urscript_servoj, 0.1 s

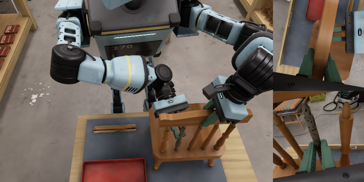R joints 137 2 -110 103 -150 80 -69, 589 84 289, 93 15 -35, 15 -99 -1, 12. L joints 133 25 -73 63 108 -103 131, 602 135 399, -3 -34 -94, -100 9 0, 20. Torso joints 355. Base. Camera 872 -94 921, -60 8 -79, 15 99 -1
servoj([2.3960, 0.0323, -1.9235, 1.8013, -2.6104, 1.3920, -1.2127]) # right
rq_move(227) # right
servoj([2.3281, 0.4315, -1.2724, 1.1074, 1.8767, -1.7905, 2.2816]) # left
rq_move(209) # left
set_torso([0.355])
set_base([0.000, 0.000, 0.0000])

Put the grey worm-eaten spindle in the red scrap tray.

servoj([2.4206, 0.0395, -1.9021, 1.8030, -2.5804, 1.3892, -1.2352]) # right
rq_move(255) # right
servoj([2.3766, 0.3943, -1.2563, 1.0280, 1.8820, -1.8429, 2.2650]) # left
rq_move(254) # left
